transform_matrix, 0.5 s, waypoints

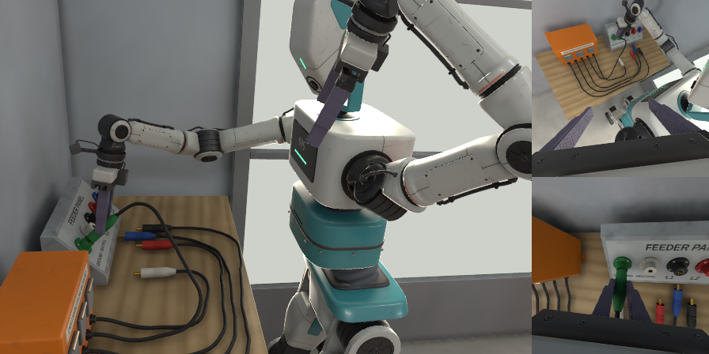R 620 -120 151, 15 10 -98, -14 -98 -13, 26. L 197 240 551, 19 -39 -90, -37 -88 30, 128. Base. Camera 464 995 751, -21 -90 -38, -98 20 8
right matrix: 0.979 -0.139 0.149 0.620 -0.156 -0.982 0.104 -0.120 0.132 -0.125 -0.983 0.151; gripper: 0.026
left matrix: 0.908 -0.374 0.187 0.197 -0.279 -0.876 -0.393 0.240 0.311 0.304 -0.900 0.551; gripper: 0.128
base: 0.000 0.000 0.000

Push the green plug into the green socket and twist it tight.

right matrix: 0.979 -0.141 0.150 0.625 -0.158 -0.982 0.105 -0.120 0.132 -0.127 -0.983 0.145; gripper: 0.000
left matrix: 0.908 -0.374 0.187 0.197 -0.279 -0.876 -0.393 0.240 0.311 0.305 -0.900 0.551
